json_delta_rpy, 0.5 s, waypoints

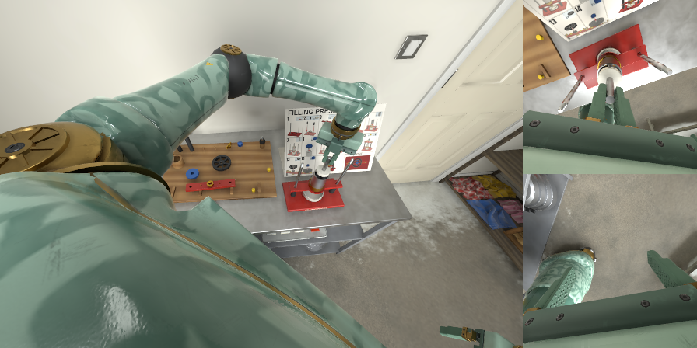R 351 -449 843, 0 0 -100, 0 -100 0, 110. L 512 113 1042, 1 0 -100, 18 -98 0, 13. Base. Head 40 55. Camera 88 46 1481, 44 37 -82, 64 -77 0

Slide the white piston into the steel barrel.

{"right": {"position": {"x": -0.1, "y": 0.1, "z": 0.1}}, "left": {"position": {"x": -0.2, "y": 0.3, "z": -11.0}, "grip": 0.00}}
